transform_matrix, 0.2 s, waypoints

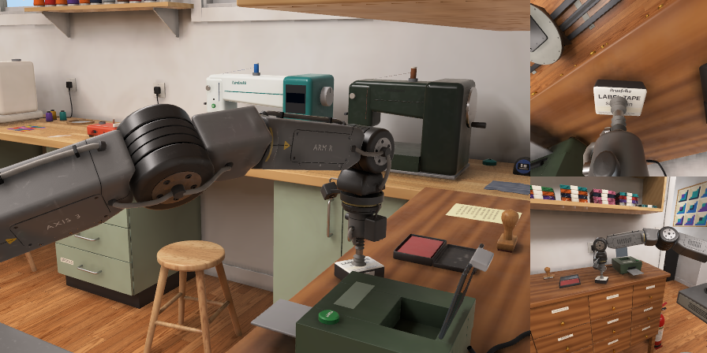R 406 556 28, 0 0 -100, 29 96 0, 0. Base. Camera 711 -262 393, -50 83 -24, 86 51 0
matrix: -0.956 0.292 0.001 0.406 0.292 0.956 0.003 0.556 0.000 0.003 -1.000 0.028; gripper: 0.000
base: 0.000 0.000 0.000

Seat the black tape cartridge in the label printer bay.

matrix: -0.957 0.292 0.001 0.404 0.292 0.957 0.003 0.552 0.000 0.003 -1.000 0.060
